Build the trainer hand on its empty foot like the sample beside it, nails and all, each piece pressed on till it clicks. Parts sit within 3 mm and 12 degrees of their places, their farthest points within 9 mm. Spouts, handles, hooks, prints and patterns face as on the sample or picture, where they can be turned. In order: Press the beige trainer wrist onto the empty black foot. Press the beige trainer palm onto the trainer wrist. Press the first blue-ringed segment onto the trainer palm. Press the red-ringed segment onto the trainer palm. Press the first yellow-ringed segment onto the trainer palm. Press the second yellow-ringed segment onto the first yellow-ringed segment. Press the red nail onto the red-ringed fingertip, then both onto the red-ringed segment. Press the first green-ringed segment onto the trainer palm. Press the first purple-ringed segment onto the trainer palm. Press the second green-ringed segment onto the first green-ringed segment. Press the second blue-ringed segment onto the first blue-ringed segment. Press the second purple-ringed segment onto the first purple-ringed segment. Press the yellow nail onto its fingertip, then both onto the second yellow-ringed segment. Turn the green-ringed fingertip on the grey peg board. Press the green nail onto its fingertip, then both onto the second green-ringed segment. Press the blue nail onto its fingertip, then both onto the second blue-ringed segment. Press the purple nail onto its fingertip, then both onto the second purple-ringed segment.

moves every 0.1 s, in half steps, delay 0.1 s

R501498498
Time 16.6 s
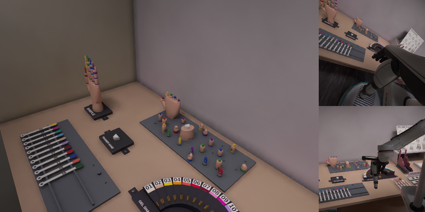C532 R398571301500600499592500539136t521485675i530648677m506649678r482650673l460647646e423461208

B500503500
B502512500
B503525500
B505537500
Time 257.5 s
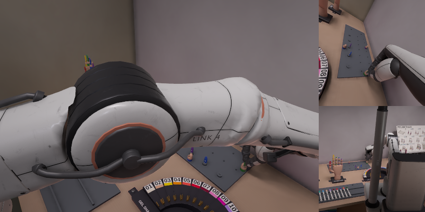C532 R572621365496599516484484597000t521558676i523576678m509564589r486560580l469559573e491531294

hold
R498504499
hold
hold
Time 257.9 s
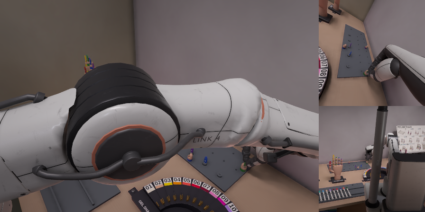C532 R572621365496599516484483597000t521559676i523576678m509564589r486560580l469559573e491532294

R497502496498488499500
R497498496498478499500
R497498501500484500500
R498496504
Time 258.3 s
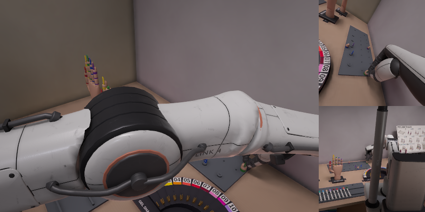C532 R572621365495599515474484595000t521558676i523576678m509564589r486560580l469559573e492539295

R499496502500508500500
R499498497500518500500
R498496495500524500500
R496498494500526500500t502513496i502485494r500501499
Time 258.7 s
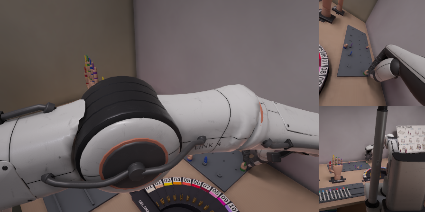C532 R572621365496599515482484597000t521558676i523576678m509564589r486560580l469559573e491536295

R495498496501520498500
R494498499
R496500503501496498500
R500502500500482500500
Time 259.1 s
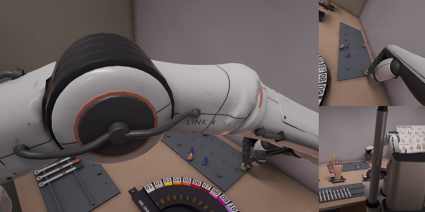C532 R571621365498599516493484598000t521558677i523575678m509564589r486561579l469559572e489524294

R501502498500480500500
hold
hold
hold
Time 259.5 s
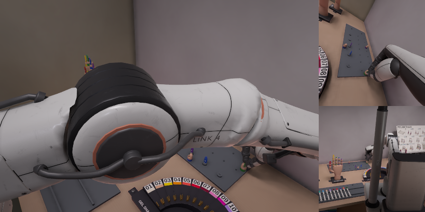C532 R572622365496599516483484597000t521558677i523575678m509564589r486561579l469559572e491532294

hold
R499500497
R499504497
R498508499
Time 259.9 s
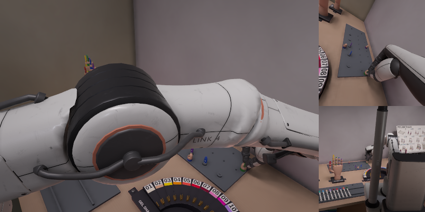C532 R572622365496599516483484597000t521558676i523575678m509564589r486561579l469559572e491532294

R498512499
R496516498
R496518498
R496520498
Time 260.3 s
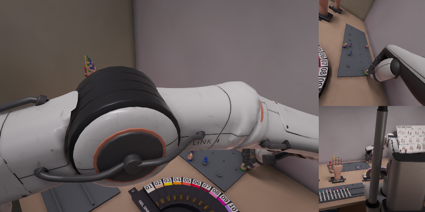C532 R572623365497599516483484597000t521558676i523575678m509564589r486561579l469559572e491533294

R496520498
hold
Rt501514495i502486495
hold
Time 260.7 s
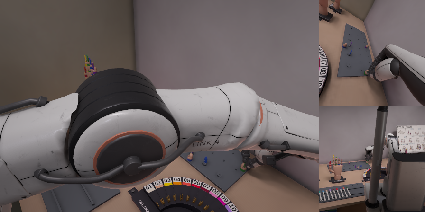C532 R572623365497599516483483597000t521558676i523575678m509564589r486561579l469559572e491533295

hold
R496514498
R496506498
R495502497
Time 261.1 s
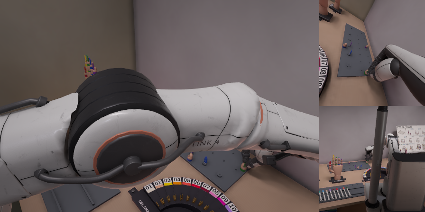C532 R572623365497599516483484597000t521559676i523576678m509564589r486561579l469559572e491533294

R495496497
R496478498
R493458501498502499500
R477434507496504498500
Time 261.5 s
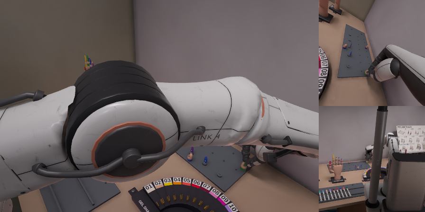C532 R572620365496599516483484597000t521559676i523576678m509564589r486561579l469559572e491531294

R458422514494508499500
R441420521491510500500
R430428522489512499500
R421432527487516500500
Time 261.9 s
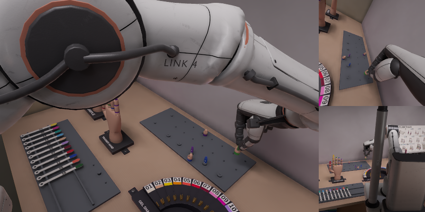C532 R562604368498599511490489599000t521559676i523576678m509564589r486561579l469559572e483510295

R415432531482522500500
R410434533479528501500
R405436533478532501500
R410442533479536503500
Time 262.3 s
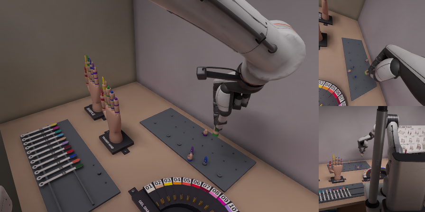C532 R543590374499600497509503600000t521559676i523576678m509564589r486561579l469559572e464487297

R412446532482538505500
R416450529488540503500
R414450528492542503500
R415452526499542502500
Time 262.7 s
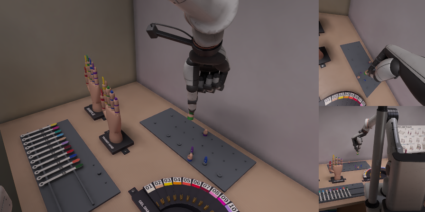C532 R524579380494599487538514591000t521559676i523576678m509564589r486561579l469559572e445474297

R416458523505540498500
R419460522509536495500
R422462521510532493500
R427468519509530491500
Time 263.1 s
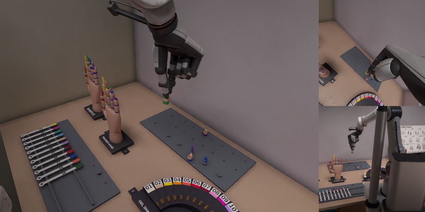C532 R506570386494600493563509577000t521559676i523576678m509564589r486561579l469559572e429466291

R430470518509526491500
R430472518509522491500
R427472519509522491500
R416470523510520489500
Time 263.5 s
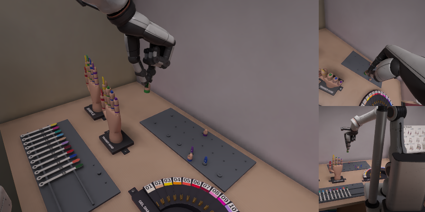C532 R490564391501600501577499564000t521559676i523576678m509564589r486561579l469559572e417463284

R406470527508520488500
R401472529507518490500
R402478529505514494500
R418492524502508496500
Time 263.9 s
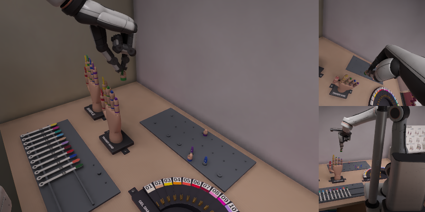C532 R470557397511599507585487552000t521559676i523576678m509564589r486561579l469559572e411461278

R441506519501506498500
R464520510500504500500
R485532504
R496528498
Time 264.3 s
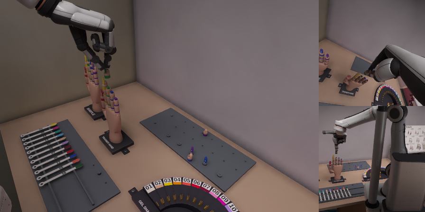C532 R459559401514599507586484548000t521559676i523576678m509564589r486561579l469559572e409462281

hold
hold
hold
hold
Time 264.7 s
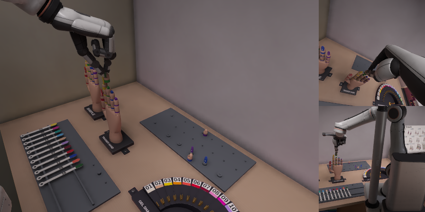C532 R459562401514599507586485548000t521559676i523576678m509564589r486561579l469559572e409462282

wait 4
R502500496
R504500497
hold
hold
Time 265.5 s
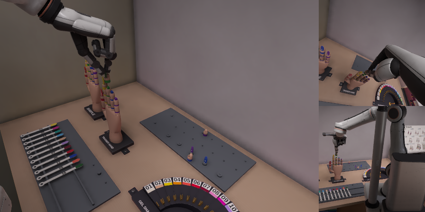C532 R459562401513599507586485548000t521559676i523576678m509564589r486561579l469559572e410462282

hold
R499502497
R501508498501500503500
R501512498500500504500
R501512498498498504500
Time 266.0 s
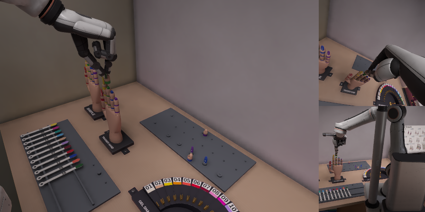C532 R459564401512599507586486548000t521559676i523576678m509564589r486561579l469559572e410462283

R501508498
R501508498
R499508497
R499508497
